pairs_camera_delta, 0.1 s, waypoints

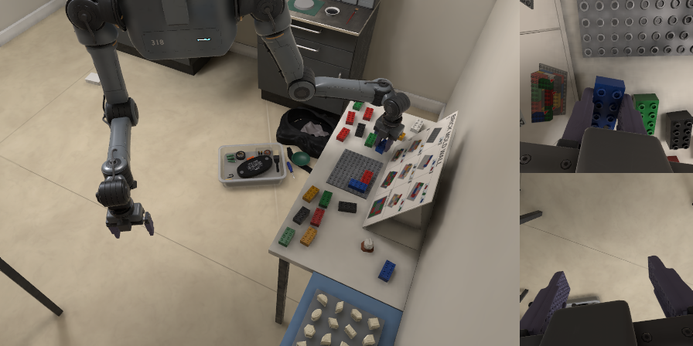R -392 183 1229, 1 62 79, -100 8 -5, 94. L 477 -107 1526, 2 62 78, -75 -51 42, 30. Base. Camera 1193, -1 -62 -79

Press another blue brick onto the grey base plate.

R: position x=-1 y=+0 z=+0 | L: position x=-36 y=+43 z=-41 rotation rx=+0.0 ry=-5.6 rz=-6.4 grip=-30 | base forward=+0 left=+0 turn_left=+0.0
